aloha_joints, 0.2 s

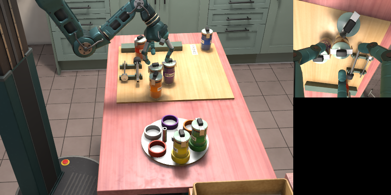R joints -32 17 110 -22 -93 -153, 456 187 168, 0 -1 -100, -100 6 0, 73, tips 0 -45 153, 38 22 152, -39 22 152. Torso joints 812. Base. Camera 721 -1075 962, -19 77 -61, 97 23 -2
[-0.563, 0.291, 1.925, -0.389, -1.619, -2.662, 0.49, 0.000, -0.045, 0.153, 0.038, 0.022, 0.152, -0.039, 0.022, 0.152, 0.812, 0.000, 0.000, 0.000]

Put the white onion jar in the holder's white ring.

[-0.590, 0.274, 1.898, -0.392, -1.580, -2.631, 0.50, 0.000, -0.045, 0.153, 0.039, 0.022, 0.152, -0.039, 0.022, 0.152, 0.812, 0.000, 0.000, 0.000]
